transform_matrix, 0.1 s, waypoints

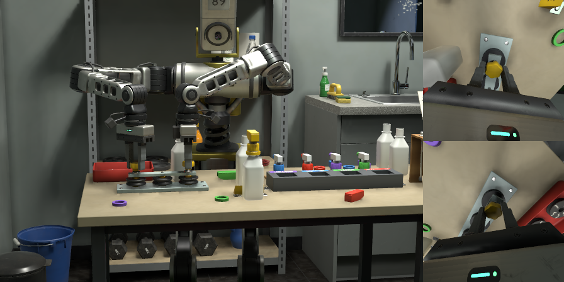R 480 -238 76, 0 0 -100, -60 -80 0, 35. L 457 -85 76, 0 0 -100, 100 8 0, 35. Base. Camera 2453 14 464, -99 -1 -16, -1 100 0
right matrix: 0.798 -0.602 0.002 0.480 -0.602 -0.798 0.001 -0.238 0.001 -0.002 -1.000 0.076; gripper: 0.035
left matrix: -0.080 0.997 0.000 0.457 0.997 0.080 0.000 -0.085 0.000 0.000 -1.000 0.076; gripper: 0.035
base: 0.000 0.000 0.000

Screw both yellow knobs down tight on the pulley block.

right matrix: 0.800 -0.600 0.002 0.480 -0.600 -0.800 0.001 -0.238 0.001 -0.002 -1.000 0.076; gripper: 0.000
left matrix: -0.074 0.997 -0.001 0.457 0.997 0.074 0.000 -0.084 0.000 -0.001 -1.000 0.076; gripper: 0.025
